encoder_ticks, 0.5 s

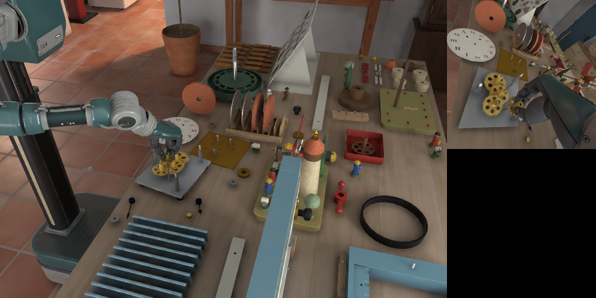R joints 68 60 -77 92 97 -52 -31, 567 -210 933, 0 -1 -100, 57 82 -1, 5, tips 15 36 124, 24 57 125, 6 55 125, -10 43 56, -22 42 51. Torso joints 732. Base. Camera 952 -994 1622, -21 76 -62, 97 25 -2
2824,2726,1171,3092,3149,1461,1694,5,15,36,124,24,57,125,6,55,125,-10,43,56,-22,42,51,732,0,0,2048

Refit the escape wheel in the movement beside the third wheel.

2817,2726,1169,3094,3144,1469,1694,0,14,46,121,23,52,123,6,49,123,-10,43,56,-21,41,51,732,0,0,2048
